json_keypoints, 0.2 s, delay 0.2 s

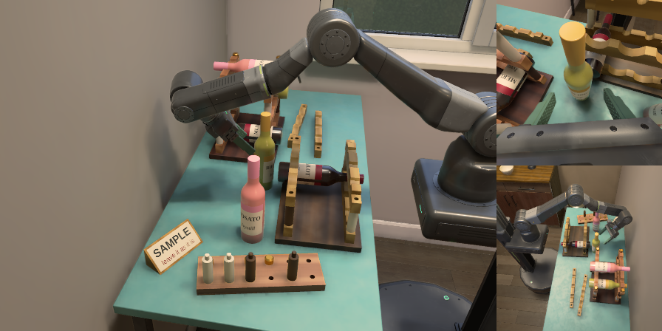R 642 -18 156, -61 -28 -74, -43 90 0, 80. Base. Camera 452 985 757, 15 -82 -55, -98 -19 1
{"arm": {"points": [715.3, 15.6, 245.7, 663.8, -63.5, 156.2, 621.2, 27.1, 156.7]}, "base": [0.0, 0.0, 0.000]}

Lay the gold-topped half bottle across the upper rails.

{"arm": {"points": [688.4, 4.9, 214.4, 637.6, -74.6, 125.0, 594.2, 15.6, 125.5]}, "base": [-0.1, 0.2, 0.000]}
